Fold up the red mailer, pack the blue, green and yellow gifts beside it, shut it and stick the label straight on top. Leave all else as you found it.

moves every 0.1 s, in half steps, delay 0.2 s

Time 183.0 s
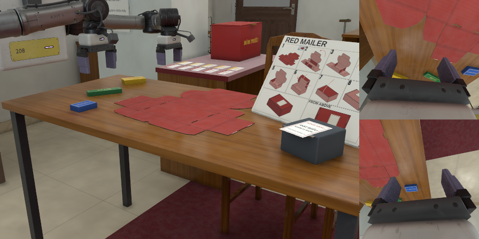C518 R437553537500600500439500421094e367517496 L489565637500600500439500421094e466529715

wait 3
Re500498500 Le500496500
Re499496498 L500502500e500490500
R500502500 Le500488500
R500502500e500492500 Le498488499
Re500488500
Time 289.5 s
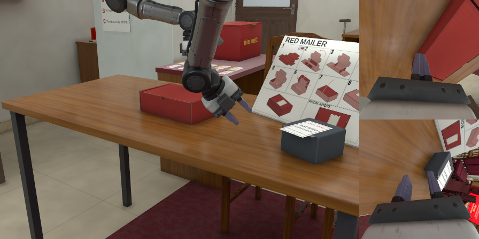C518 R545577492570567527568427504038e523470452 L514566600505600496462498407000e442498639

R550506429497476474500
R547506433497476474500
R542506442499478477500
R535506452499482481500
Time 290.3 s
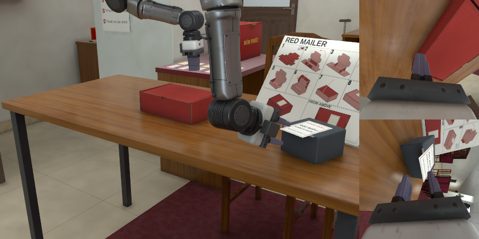C518 R564579466576542550536409523038e517480459 L514566600505600496462498407000e442498639

hold
hold
R516500509
R532500520
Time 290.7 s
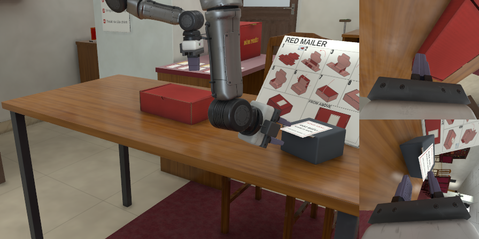C518 R564579466576542549536409523038e517480459 L514566600505600496462498407000e442498639

R537500523
R531502522
R530500519
R528500517
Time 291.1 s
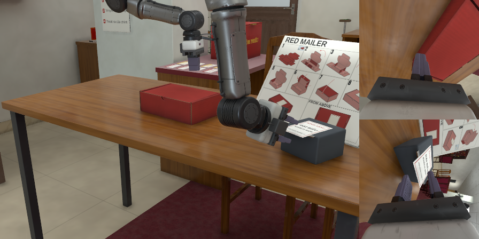C518 R570579470576542549536409523038e519481461 L514566600506600496462498407000e442498639

R518500509
hold
hold
R498500499498500499462
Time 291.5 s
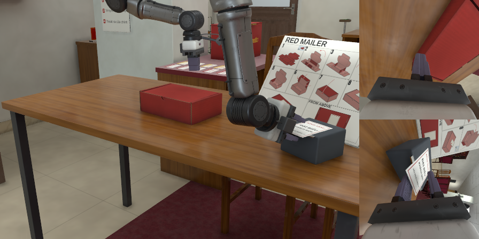C518 R575579473576542549536409523038e521481464 L514566600506600496462498407000e442498639

hold
R501500498500500500500
hold
R500500500
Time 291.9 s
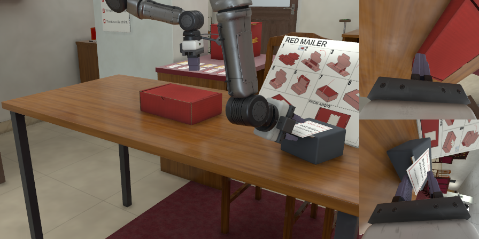C518 R574579473576543549536409523032e522481464 L514566600505600496462498407000e442498639

hold
hold
hold
hold
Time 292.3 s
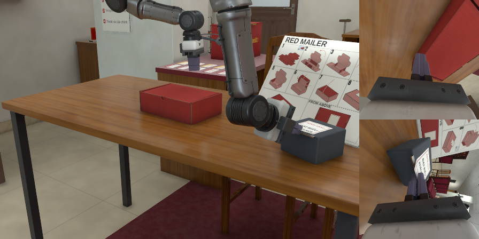C518 R575579473576542549535409523001e521481464 L514566600505600496462498407000e442498639

hold
R489496495
R483488489
R475478484
R479466486
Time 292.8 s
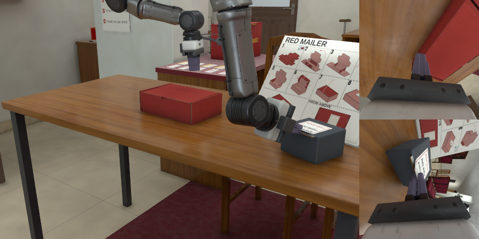C518 R574579473576542549535409523000e522480463 L514566600506600496462498407000e442498639

R475448486
R464436489
R451444519502496499500
R442462556503494497500e508466479
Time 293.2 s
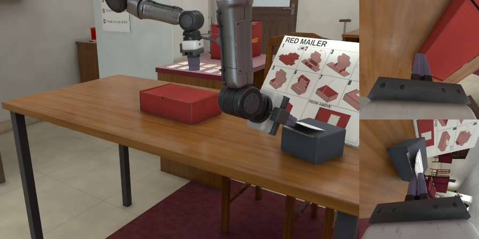C518 R569571470576542549536409523000e524471453 L514566600506600496462498407000e442498639

R436482581503494497500e503492497
R440492589503494497500e496510505
R440498589505492497500e493520510
R440498589506492495500
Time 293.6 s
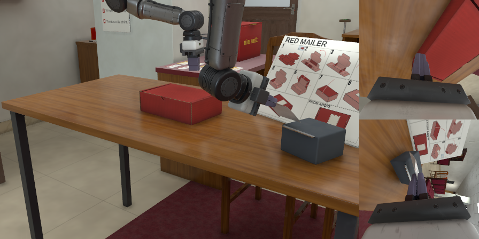C518 R557562479575541551534409523000e525462447 L514566600505600496462498407000e442498639

R440496589504492495500
R440498591503492497500
R442498589503494497500
R442496589503494497500
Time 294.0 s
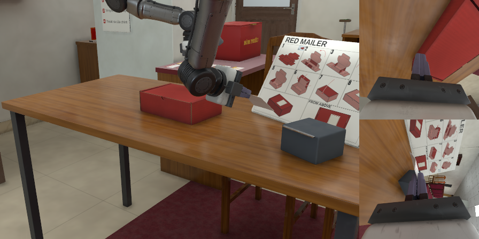C518 R544562498574537556530407522000e523467450 L514566600505600496462498407000e442498639

R440496589503492497500e488536528
R441498587503492497500e487540531
R442498589503494497500e482542534
R440496589503494497500e479542537
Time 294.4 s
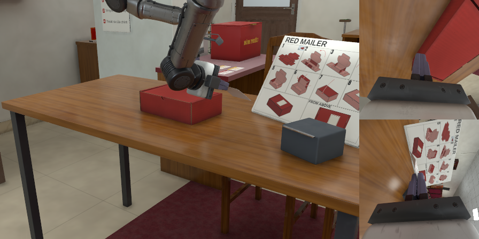C518 R531561517572534561527406522000e520474454 L514566600505600496462498407000e442498639

R440496589503492497500
R440498589503492497500
R440498589503492497500
R441496587503494497500
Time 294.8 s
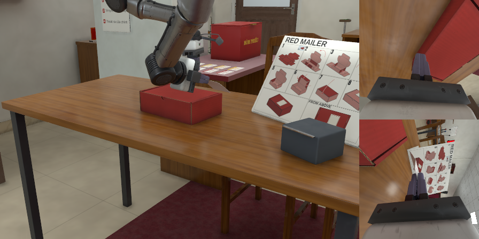C518 R518560537569531565523405521000e515484462 L514566600505600496462498407000e442498639

R441496587503494497500e472540554
R444500584503494497500e473538557
R459510569503494497500
R475518551
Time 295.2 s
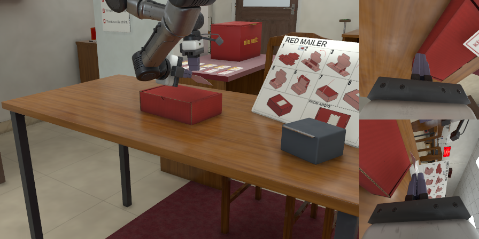C518 R505560556567528569520404520000e509493473 L514566600505600496462498407000e442498639

R488514526
R497504510500498500500
R501500498
hold
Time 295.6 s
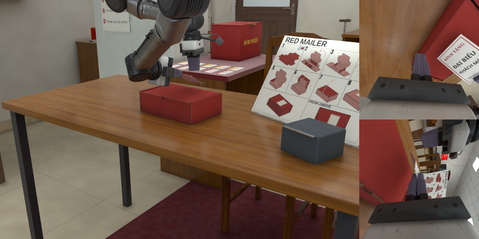C518 R499562567566526571517403519000e504498482 L514566600505600496462498407000e442498639

R500504500 L499502496
R499522502 L497508474
R499540502500498500500 L497514447
R496546499 L496522428e515508455
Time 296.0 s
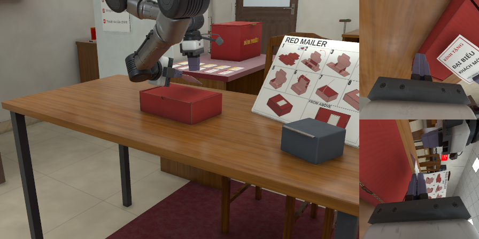C518 R499563567565526571517403519000e504498482 L514566600505600496462498407000e442498639

R495544494500498500500 L495528426
R493538494 L490536441
R492530493 L484544462
R495518496 L487540481
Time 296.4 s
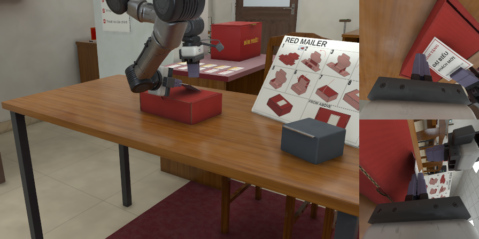C518 R498572567564526572517403519000e501501487 L513571586505600496462498408000e444500630

L492530491
L499524496
R500500500499500502513 L498522499
L499514502
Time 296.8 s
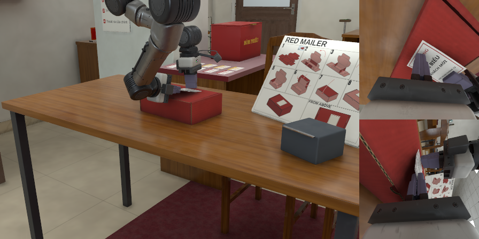C518 R497576566564526573517403519000e498502489 L510579581505600496462498407000e445501624

R498500499500500500500
hold
hold
hold
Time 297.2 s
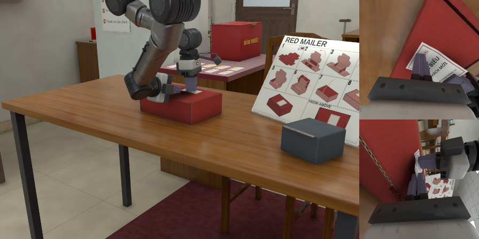C518 R497576566564526572517403520003e498502489 L510581580505600496462498407000e445501622

R499498498
R489496486
R478496475
R470492466
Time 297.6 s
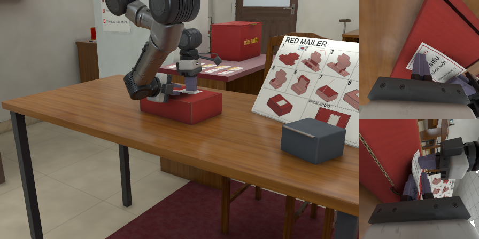C518 R497576566564526572517403519014e498502489 L510581580505600496462498407000e445501622

R470486462500500500540 L498510501
R465478450500500500540e498488464 L493500496
R461470441500500500540 L487490488
R474462432500500500540 L472492469
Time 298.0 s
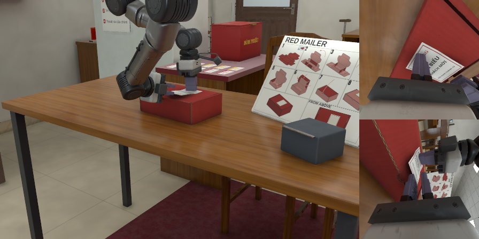C518 R492574561564526572517403520014e496501484 L510581580505600496462498407000e445501622

R490458428500500500540 L462500460
R502460436501500498540 L472512469
R504470451502500499540 L489518488
R505484476502500501540 L500514500
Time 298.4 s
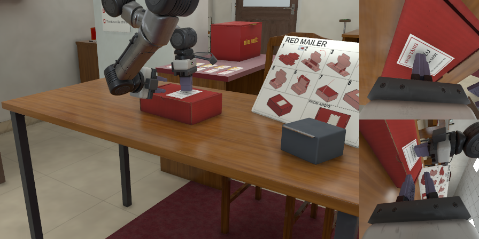C518 R486567547564527572518404520025e498496472 L506579576505600496462498407000e441502621

R502494492500500500540 L498510499
R500500500500500500538 L495500494
L487490488
L472492469
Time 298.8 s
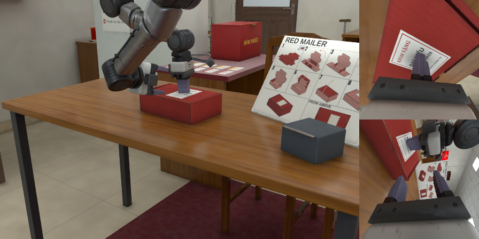C518 R487562539564526573518404519061e500492467 L504581573505600496462498407000e441503619

L464500460
L474512469
L489518488
L498514499
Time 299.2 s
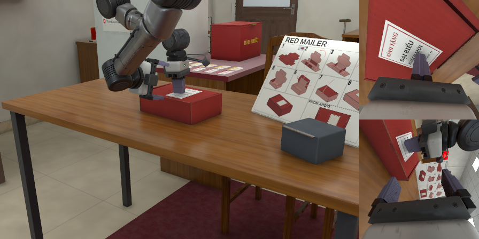C518 R487562539564526573518403519094e500492467 L499580568505600496462498407000e437504618

R500500500 L499506502e505498504
L499484510e498500522
L495456524500500500540e486500540
L485438550500498500540
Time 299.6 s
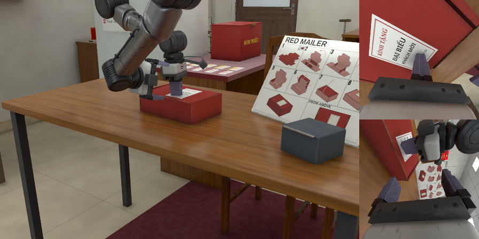C518 R487562539564526573517403519094e500492467 L497581566505600496462498407000e437504616

R500500500 L477436570500498500540
L469442583500500500540
L469444583500502500540
L469444583500500500540
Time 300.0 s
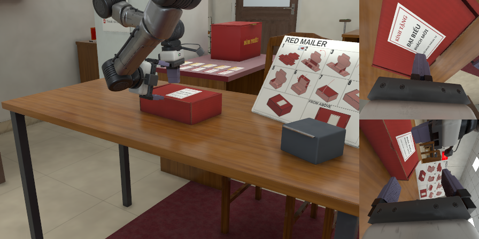C518 R487562539564526573518403519094e500492467 L494570575505600496463498407003e431504628

L470446581499500502540
L473454571499500502540
L481462557500500500540
L489478530500500500540
